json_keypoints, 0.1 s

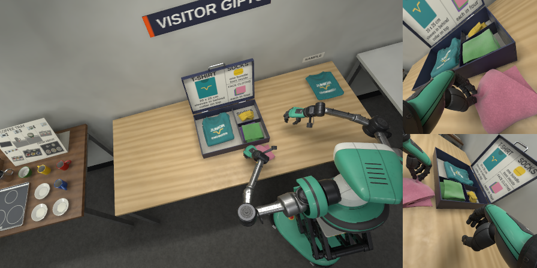R 554 75 945, 5 7 -100, 63 77 8, 29, tips 15 25 124, 20 69 125, 4 69 125, -13 69 122, -28 71 109. L 444 354 840, -2 -1 -100, -96 -29 2, 2, tips 17 -36 125, 26 -51 125, 5 -54 126, -13 -47 121, -28 -49 109. Base. Camera -97 583 2270, 48 4 -87, -21 -96 -16
{"right": {"points": [547.7, 66.4, 1064.9, 538.2, 55.8, 943.3, 569.0, 93.2, 947.3], "thumb": [14.8, 25.2, 124.5], "index": [20.5, 68.8, 125.1], "middle": [4.2, 68.6, 124.7], "ring": [-12.7, 68.7, 121.8], "little": [-27.9, 70.7, 108.9]}, "left": {"points": [445.9, 355.6, 959.9, 433.6, 351.1, 840.1, 454.5, 357.4, 839.7], "thumb": [16.6, -36.1, 125.0], "index": [26.1, -51.4, 125.4], "middle": [5.0, -54.5, 126.3], "ring": [-12.6, -46.7, 121.4], "little": [-28.1, -48.5, 109.4]}, "base": [0.0, 0.0, 0.000]}

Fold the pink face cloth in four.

{"right": {"points": [547.7, 66.4, 1064.6, 538.3, 55.9, 943.0, 569.0, 93.1, 947.0], "thumb": [14.8, 25.3, 124.5], "index": [20.8, 69.5, 125.7], "middle": [4.2, 68.4, 124.9], "ring": [-12.8, 69.3, 121.4], "little": [-27.8, 70.7, 108.9]}, "left": {"points": [444.2, 353.3, 975.5, 432.7, 349.5, 855.7, 451.9, 354.7, 855.3], "thumb": [18.7, -70.2, 108.5], "index": [19.3, -36.2, 118.3], "middle": [5.0, -43.7, 121.2], "little": [-28.0, -48.5, 109.4]}}
